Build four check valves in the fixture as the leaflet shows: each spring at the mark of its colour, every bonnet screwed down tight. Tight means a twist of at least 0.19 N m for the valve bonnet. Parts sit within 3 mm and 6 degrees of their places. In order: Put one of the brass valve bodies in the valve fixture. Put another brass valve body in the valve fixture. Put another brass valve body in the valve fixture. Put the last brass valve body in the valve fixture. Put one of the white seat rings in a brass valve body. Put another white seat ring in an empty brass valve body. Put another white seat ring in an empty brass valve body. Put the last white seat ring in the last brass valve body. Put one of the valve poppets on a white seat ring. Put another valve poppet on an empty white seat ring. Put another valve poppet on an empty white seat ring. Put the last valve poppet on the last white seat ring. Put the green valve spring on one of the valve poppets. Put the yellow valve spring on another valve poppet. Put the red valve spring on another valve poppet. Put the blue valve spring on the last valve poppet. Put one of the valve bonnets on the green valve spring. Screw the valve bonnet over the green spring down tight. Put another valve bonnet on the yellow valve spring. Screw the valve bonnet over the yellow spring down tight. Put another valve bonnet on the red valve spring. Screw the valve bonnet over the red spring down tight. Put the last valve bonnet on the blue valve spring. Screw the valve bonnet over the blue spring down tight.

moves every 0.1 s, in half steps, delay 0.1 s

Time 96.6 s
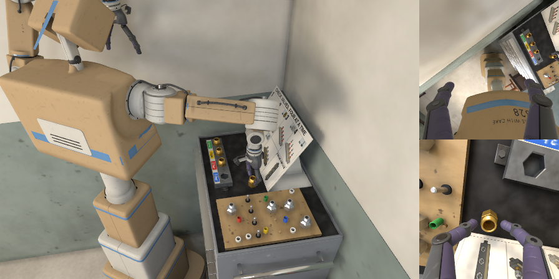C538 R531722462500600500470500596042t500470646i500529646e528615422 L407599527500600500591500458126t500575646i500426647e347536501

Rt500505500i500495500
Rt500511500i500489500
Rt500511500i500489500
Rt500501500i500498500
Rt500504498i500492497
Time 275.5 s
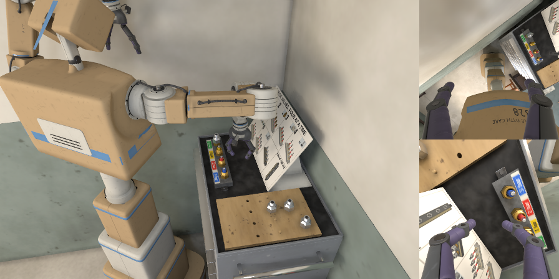C538 R520703475500600501406499534048t500467645i500532646e528610428 L407599526500600500591500458126t500575646i500426647e347537501

R546502398499432498500
R548504397499432498500
R546506398499432498500
R547510395499432498500
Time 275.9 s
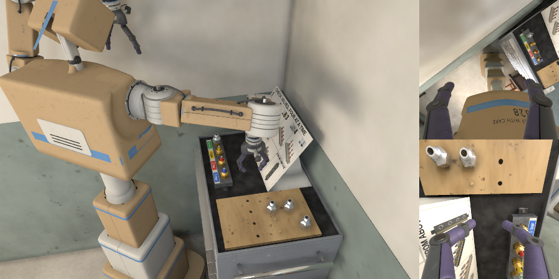C538 R530704455500600501401500487048t500467645i500532646e525609407 L407599526500600500591500458126t500575646i500426647e347537501

R546514398500432500500
R544520405500436500500
R536526418499444498500e483502470
R524530442500466497500e490506487
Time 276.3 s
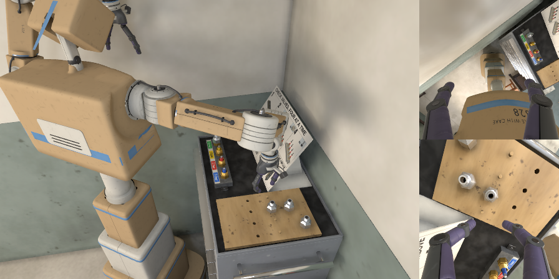C538 R540708434499600500417499444048t500467645i500532646e520608394 L407599526500600500591500458126t500575646i500426647e347537501

R513530468e500506500
R505516486500498497500
hold
hold
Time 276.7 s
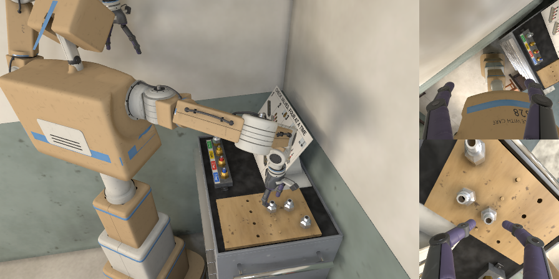C538 R545714426500600500427500432048t500467645i500532646e519608392 L407599526500600500591500458126t500575646i500426647e347537501

R496496498500500500500
hold
hold
hold
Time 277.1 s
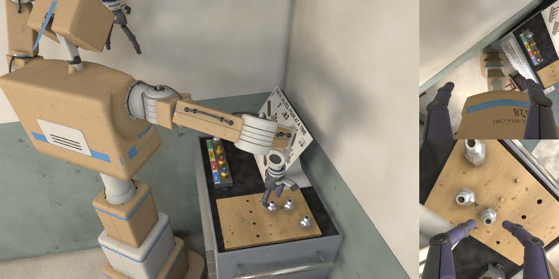C538 R545714425500600500427500432048t500467645i500532646e519608392 L407599526500600500591500458126t500575646i500426647e347537501

hold
R497496502
R495496504
R497498502
hold
